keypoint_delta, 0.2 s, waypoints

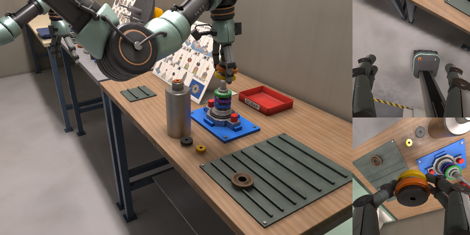R 124 307 803, 9 100 0, -13 1 99, 49, tips 0 -33 145, 12 33 146, -12 34 147. L -445 370 1195, 0 100 0, 76 0 -65, 126, tips 0 75 145, 12 -74 147, -12 -74 147. Base. Camera 550, -1 48 88, 100 3 0

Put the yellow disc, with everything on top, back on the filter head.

R505479519509502532485498495t500525493i500483496m500478495 L500500500500500500500500500
